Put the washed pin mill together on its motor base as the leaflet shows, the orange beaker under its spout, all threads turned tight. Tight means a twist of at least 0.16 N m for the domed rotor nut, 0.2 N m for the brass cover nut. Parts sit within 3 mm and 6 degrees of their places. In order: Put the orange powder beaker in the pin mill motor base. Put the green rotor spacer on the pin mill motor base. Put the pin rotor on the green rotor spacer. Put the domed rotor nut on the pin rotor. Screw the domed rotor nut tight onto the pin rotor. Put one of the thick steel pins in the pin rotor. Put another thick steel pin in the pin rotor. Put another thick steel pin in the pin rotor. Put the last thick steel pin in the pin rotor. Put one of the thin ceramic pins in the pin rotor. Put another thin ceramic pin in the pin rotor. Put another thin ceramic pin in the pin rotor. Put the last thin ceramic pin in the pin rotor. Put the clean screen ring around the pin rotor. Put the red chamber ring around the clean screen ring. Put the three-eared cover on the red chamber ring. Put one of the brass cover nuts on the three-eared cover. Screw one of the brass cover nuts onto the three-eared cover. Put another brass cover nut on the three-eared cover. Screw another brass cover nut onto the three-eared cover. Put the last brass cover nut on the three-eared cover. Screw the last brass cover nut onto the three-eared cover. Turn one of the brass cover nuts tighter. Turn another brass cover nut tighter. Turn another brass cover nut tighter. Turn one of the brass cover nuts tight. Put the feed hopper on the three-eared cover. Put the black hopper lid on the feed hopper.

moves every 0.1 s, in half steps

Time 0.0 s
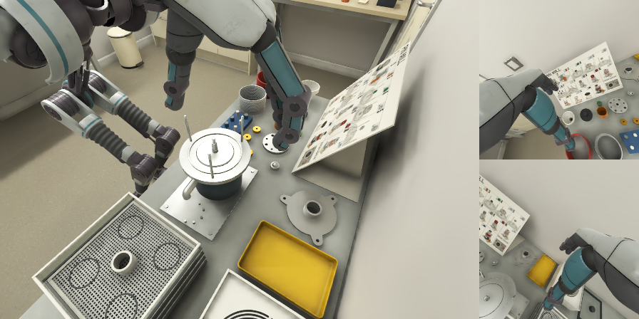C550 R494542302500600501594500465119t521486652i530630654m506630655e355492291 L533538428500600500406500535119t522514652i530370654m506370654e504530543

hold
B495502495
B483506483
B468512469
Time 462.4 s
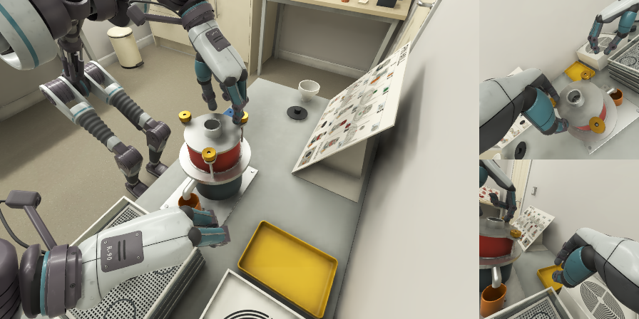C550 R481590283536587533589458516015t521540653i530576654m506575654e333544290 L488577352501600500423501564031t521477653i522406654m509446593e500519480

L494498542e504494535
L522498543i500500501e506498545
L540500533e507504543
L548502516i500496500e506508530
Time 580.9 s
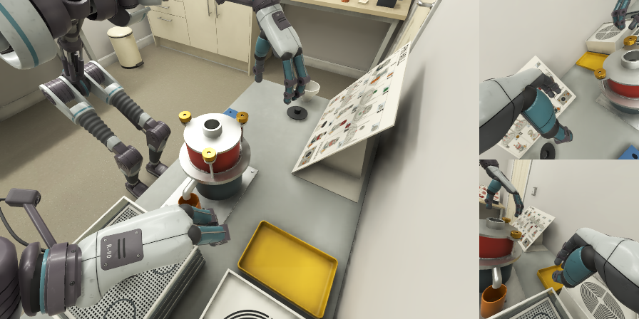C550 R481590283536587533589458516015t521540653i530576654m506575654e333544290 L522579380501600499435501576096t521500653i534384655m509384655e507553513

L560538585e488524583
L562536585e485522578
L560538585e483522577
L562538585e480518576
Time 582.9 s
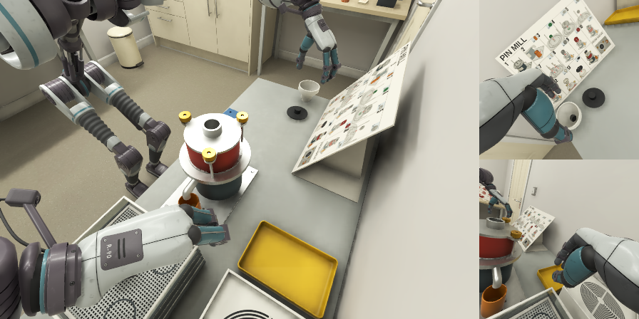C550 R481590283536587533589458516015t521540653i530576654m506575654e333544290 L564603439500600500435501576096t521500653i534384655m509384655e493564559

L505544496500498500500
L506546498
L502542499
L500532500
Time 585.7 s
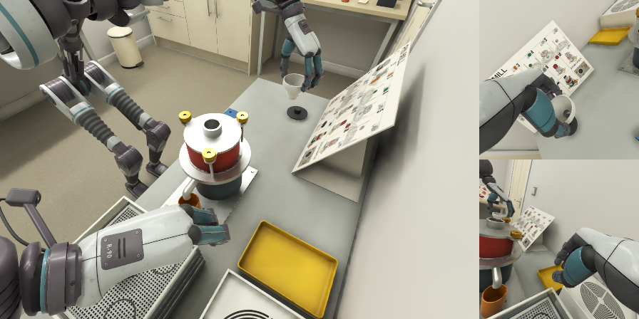C550 R482590283536587533589458516015t521540653i530576654m506575654e333544290 L541592410500600500435500576071t522487653i534396655m509396655e501560541

L439436428e521474432
L439436428e520470429
L439440428e517468432
L439438428e514462427
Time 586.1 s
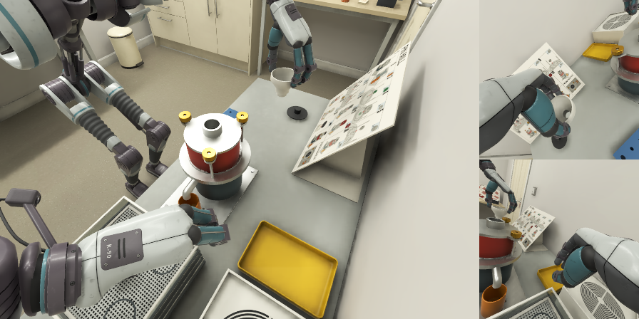C550 R482590283536587533589458516015t521540653i530576654m506575654e333544290 L528578395501600500435501576071t522487653i534396655m509396655e505554526

L439440428
L439440428
L438442426
L437446424e502456417
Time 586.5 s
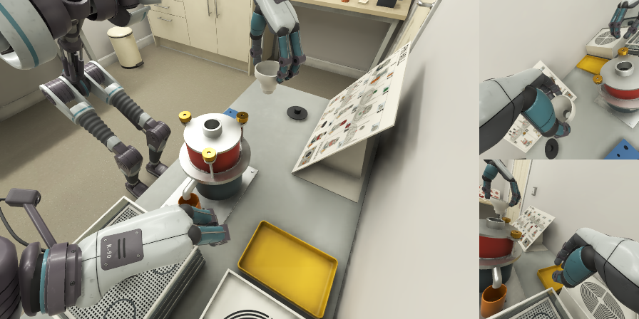C550 R481590283536587533589458516015t521540653i530576654m506575654e333544290 L516567381500600500435500576071t522487653i534396655m509396655e507547509

L437448423
L434454422
L431462420
L431470419e487466412
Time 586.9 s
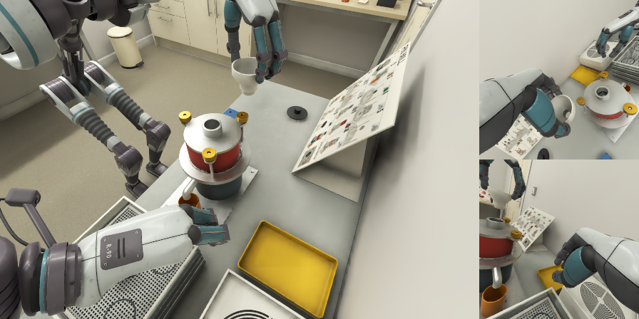C550 R481590283536587533589458516015t521540653i530576654m506575654e333544290 L501556363500600500435500576071t522487653i534396655m509396655e506539491

L430480417
L431494420
L438508426
L451516440e484496437
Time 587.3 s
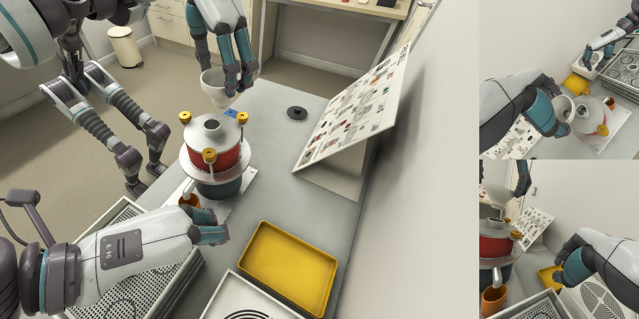C550 R481590283536587533589458516015t521540653i530576654m506575654e333544290 L488554348500600500435500576071t522487653i534396655m509396655e502535472

Re498508496 L465520458497500499500e489498459
L482522479
L495518493
L499516503
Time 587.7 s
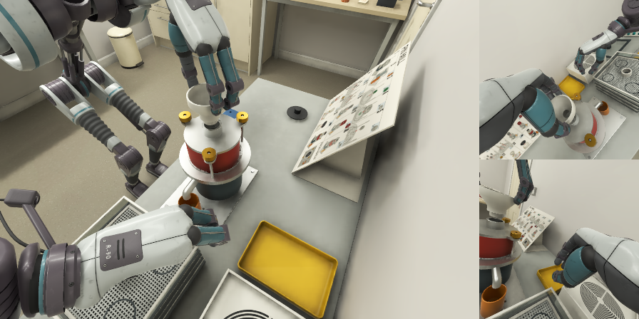C550 R481590283536587533589458516015t521540653i530576654m506575654e333545290 L482559340501600499435501576071t522487653i534396655m509396655e501535466

L501506502
hold
hold
L502502499
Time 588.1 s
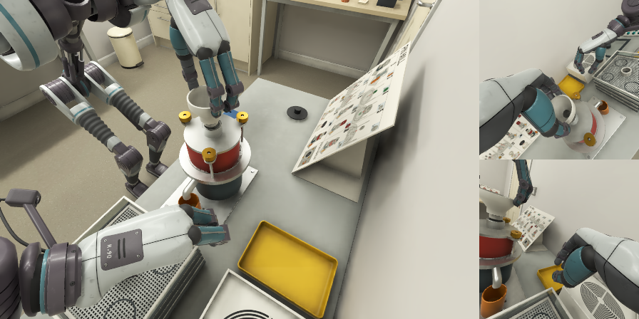C550 R481590283536587533589458516015t521540653i530576654m506575654e333545290 L482560340501600499435501576071t522487653i534396655m509396655e501536467

L504506500
hold
hold
hold
hold
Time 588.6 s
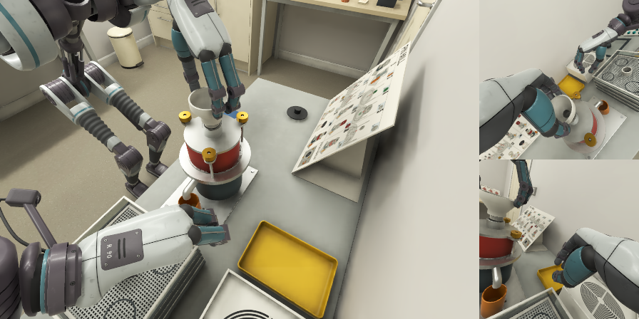C550 R481590283536587533589458516015t521540653i530576654m506575654e333545290 L483560340501600499435501576071t522487653i534396655m509396655e501537467

L500500500503500501500
L500502500
L500504500
L498506501
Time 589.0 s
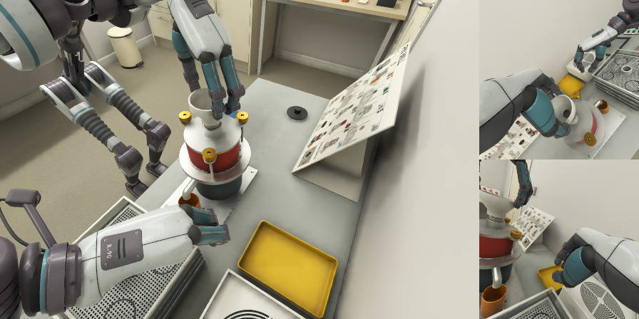C550 R481590283536587533589458516015t521540653i530576654m506575654e333545290 L483561340500600500435500576071t522487653i534396655m509396655e501536467

L500508500
L500508500
L500508500
L500510500
